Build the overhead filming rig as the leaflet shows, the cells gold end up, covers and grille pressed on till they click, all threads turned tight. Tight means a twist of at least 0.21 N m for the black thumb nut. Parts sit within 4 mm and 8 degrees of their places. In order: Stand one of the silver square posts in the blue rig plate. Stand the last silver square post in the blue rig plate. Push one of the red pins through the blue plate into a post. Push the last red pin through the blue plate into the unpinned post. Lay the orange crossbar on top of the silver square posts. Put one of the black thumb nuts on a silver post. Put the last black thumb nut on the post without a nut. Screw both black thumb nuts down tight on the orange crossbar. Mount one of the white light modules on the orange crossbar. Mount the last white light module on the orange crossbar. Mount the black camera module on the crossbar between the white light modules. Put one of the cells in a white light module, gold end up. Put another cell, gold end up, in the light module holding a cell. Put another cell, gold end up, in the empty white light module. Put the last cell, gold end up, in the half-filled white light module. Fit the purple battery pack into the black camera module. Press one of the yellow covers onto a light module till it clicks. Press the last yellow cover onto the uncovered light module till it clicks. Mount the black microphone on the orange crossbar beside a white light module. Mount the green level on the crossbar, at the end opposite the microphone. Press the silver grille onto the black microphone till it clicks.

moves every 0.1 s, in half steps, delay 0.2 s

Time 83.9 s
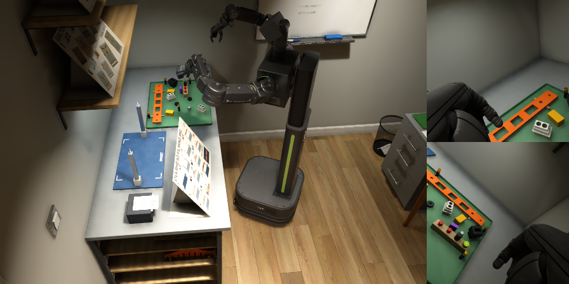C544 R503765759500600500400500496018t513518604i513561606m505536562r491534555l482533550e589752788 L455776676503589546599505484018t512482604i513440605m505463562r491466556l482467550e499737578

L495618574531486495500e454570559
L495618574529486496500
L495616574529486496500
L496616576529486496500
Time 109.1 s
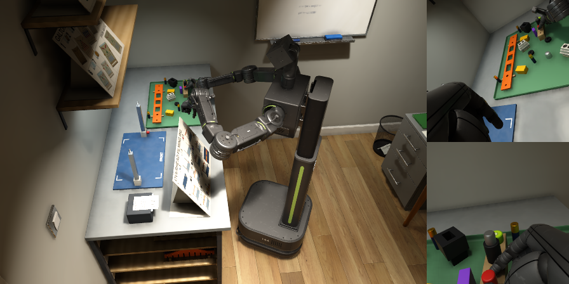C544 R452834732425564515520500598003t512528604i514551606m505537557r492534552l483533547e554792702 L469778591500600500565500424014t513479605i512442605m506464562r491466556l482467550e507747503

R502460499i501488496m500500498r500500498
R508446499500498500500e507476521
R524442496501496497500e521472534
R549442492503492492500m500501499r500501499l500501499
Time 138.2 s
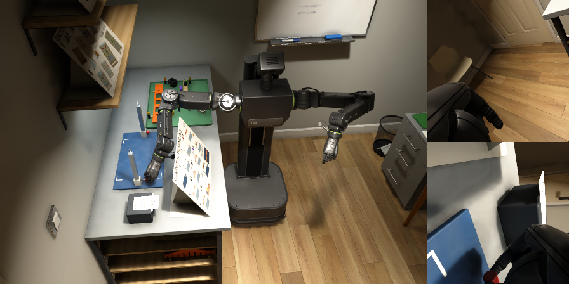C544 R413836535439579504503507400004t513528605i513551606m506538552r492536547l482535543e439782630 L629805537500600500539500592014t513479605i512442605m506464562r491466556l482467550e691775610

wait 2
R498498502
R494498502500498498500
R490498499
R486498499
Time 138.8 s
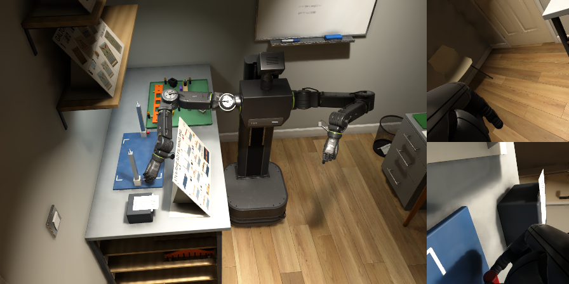C544 R413836535439579504503507400004t513528605i513551606m506538552r492536547l482535543e439782630 L629805537500600500539500592014t513479605i512442605m506464562r491466556l482467550e691775610

R486498499
R486498501
R486498501
R486498501
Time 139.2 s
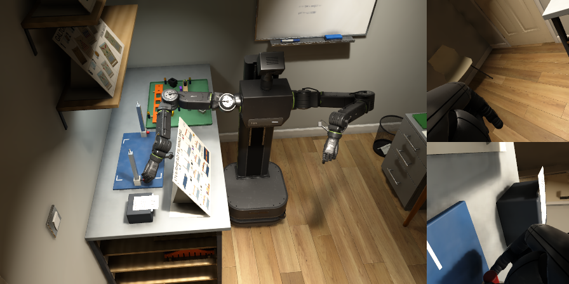C544 R411836535439579503504507400004t513528605i513551606m506538552r492536547l482535543e439782629 L629805537500600500539500592014t513479605i512442605m506464562r491466556l482467550e691775610

R486498501
hold
hold
hold
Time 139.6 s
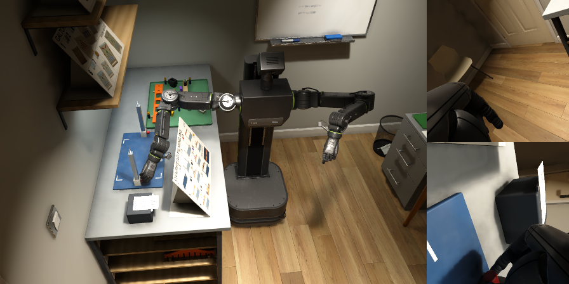C544 R408836535439579503504507400004t513528605i513551606m506538552r492536547l482535543e439783629 L629805537500600500539500592014t513479605i512442605m506464562r491466556l482467550e691775610

hold
hold
R500498502
R498498502
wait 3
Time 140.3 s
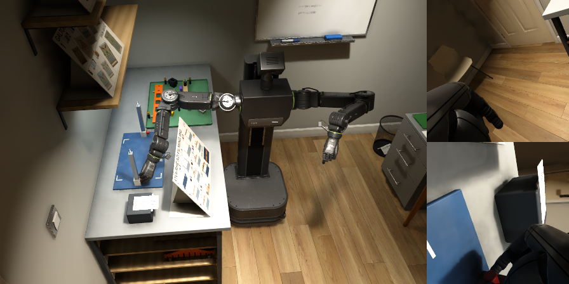C544 R408836535439579503504507400004t513528605i513551606m506538552r492536547l482535543e439783629 L629805537500600500539500592014t513479605i512442605m506464562r491466556l482467550e691775610

R500500502498502500500t500506498i501494498
Rt500501500i500499500
Rt500499500i500501500
R500498502500500500500t500499500i500502500
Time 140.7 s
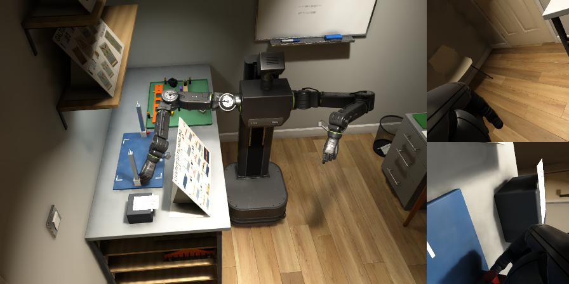C544 R408836535439580503503507400005t513527605i513551605m506538552r492536547l482535543e439783629 L629805537500600500539500592014t513479605i512442605m506464562r491466556l482467550e691775610

Rt500498500i500502500
R500494502t500498500i499503500
R506482502t500494500i500506500m500500502r500500501l500499502
R512468505t500495500i500505500m500499506r500498505l500498504
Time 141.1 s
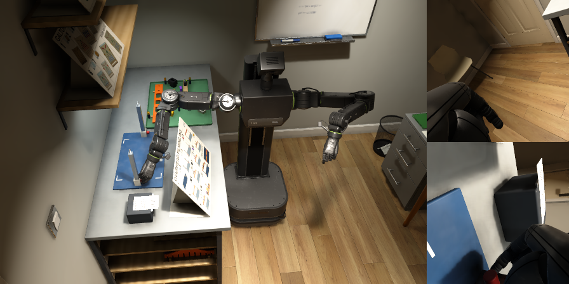C544 R407836535439580503503506400008t513525605i513553606m506538552r492536547l482535543e439783629 L629805537500600500539500592014t513479605i512442605m506464562r491466556l482467550e692775610

R517452511m500500505r500499504l500499503
R519440523m499500505r500499505l501499503
R516432543m499500504r500499504l501500504
R508430567m500500502e511460563
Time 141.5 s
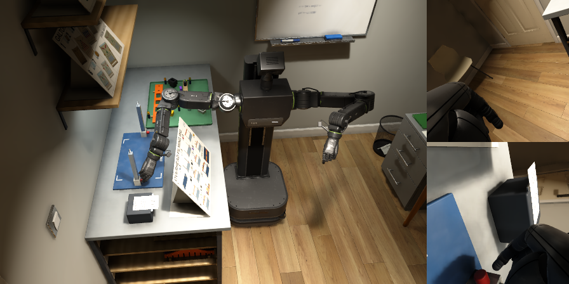C544 R409831536439580503503506400015t513520605i513559606m506537558r492535551l482533546e439781630 L629805537500600500539500592014t513479605i512442605m506464562r491466556l482467550e691775610

R499436584m500500502e518450579
R491444596r500500501l500500501e525448588
R484452601e531448590
R480458603m500500501
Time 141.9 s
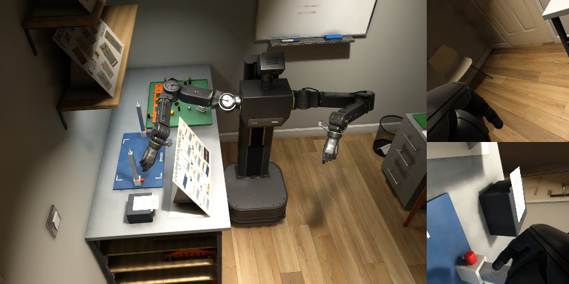C544 R410820545439579503503506400016t513520605i513559606m505537561r492534555l482533550e441775639 L629805537500600500539500592014t513479605i512442605m506464562r491466556l482467550e691775610

R479462599
R479468591
R482474575
R487480557
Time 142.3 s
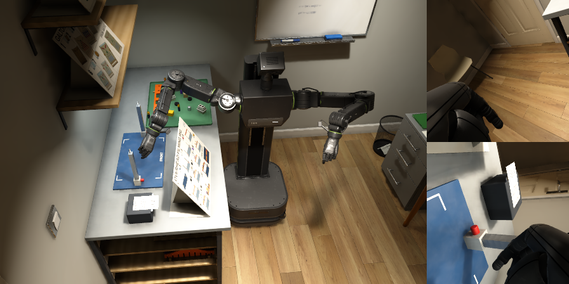C544 R407814561439579503503506400016t513520605i513559606m505537562r492534555l482533550e446767653 L629805537500600500539500592014t513479605i512442605m506464562r491466556l482467550e691775610

R492488536
hold
hold
hold
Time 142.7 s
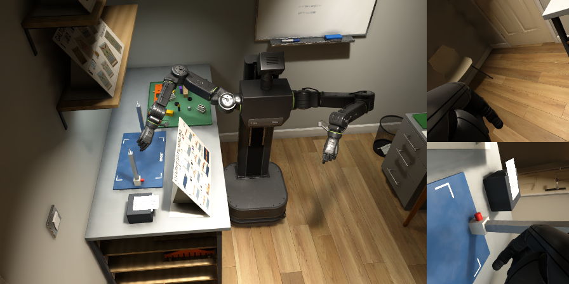C544 R405811569439579503503506400016t513520605i513559606m505537562r492534555l482533550e450764661 L629805537500600500539500592014t513479605i512442605m506464562r491466556l482467550e691775610

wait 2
R502492502e498496500 L502494504e500494500
R502482502e498486500 L500482502e500482500
R502466502e500470500 L500468502e500468500
R500452502e500458500 L500454502e500456500
